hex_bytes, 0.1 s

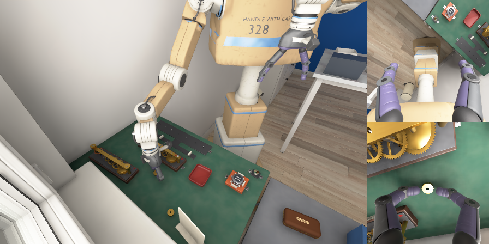R -127 611 403, 1 100 0, 54 0 -84, 30, tips 0 -24 130, 0 23 131. L 326 258 534, 0 100 0, -100 0 -5, 126, tips 0 75 146, 0 -74 147. Base. Camera 1448, -2 64 77, 100 2 0

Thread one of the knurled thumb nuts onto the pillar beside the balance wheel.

7FC7FC808800800800C2B800800800800800800800800800800800800000800800800800800800800800800
